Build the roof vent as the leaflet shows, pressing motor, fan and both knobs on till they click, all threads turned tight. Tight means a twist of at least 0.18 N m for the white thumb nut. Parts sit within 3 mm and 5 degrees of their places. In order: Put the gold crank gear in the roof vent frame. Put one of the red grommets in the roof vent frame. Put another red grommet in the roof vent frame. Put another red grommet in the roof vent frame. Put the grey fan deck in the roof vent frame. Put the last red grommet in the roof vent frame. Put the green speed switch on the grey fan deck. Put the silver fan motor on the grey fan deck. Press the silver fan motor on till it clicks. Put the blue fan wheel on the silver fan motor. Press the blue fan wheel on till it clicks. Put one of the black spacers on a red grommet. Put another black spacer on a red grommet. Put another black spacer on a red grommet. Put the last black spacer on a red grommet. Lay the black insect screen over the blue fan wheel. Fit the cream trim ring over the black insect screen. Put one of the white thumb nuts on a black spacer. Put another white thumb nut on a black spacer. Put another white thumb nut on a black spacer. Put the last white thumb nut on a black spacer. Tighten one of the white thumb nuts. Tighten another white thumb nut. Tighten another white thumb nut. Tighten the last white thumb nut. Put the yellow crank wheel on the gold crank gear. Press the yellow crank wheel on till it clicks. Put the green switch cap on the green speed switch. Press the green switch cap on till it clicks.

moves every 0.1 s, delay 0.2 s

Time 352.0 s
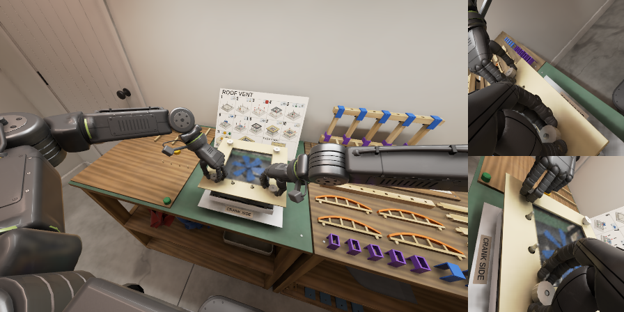C542 R527600321500600500436500577028t512519603i520560604m505560605r492534554l482533549e605533270 L482600333498600500402498521024t516478604i521445604m506440605r491464548l482465543e396545304

L503499499500429498500t499501501r500501504l501501503
L503499500500428498500m500501501r500501504l501501503
L503498503502432498500r500500502
L503498504503450498500l500500501
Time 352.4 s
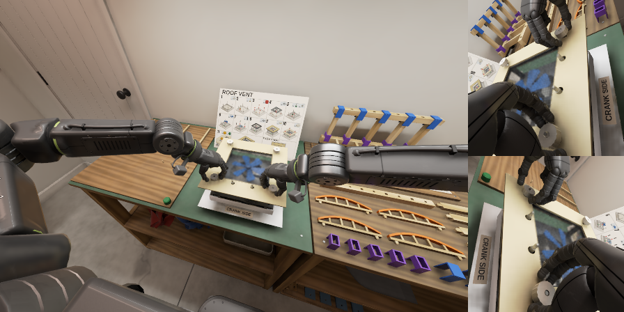C542 R527600321500600500436500577028t512519603i520560605m505560605r492534554l482533549e605533270 L482600332498600498415497448033t513484604i520438605m506437605r492466553l482467548e393542300

L502498504502471498500m500501500r500500501l500500501
hold
hold
hold
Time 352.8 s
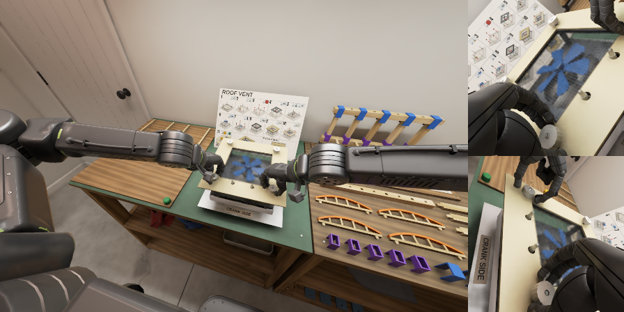C542 R527600321500600500436500577028t512519603i520560605m505560605r492534554l482533549e605533270 L482599333500600499450500413033t513483605i520438605m506438606r492466555l482467550e397541303

hold
L501501500t499496500i500503500m500504500
L501501500500501501500t499495500i500504500m500505500
L500501500500502501500t500495500i500504500m500505500
L500501500t500495500i500504500m500505500
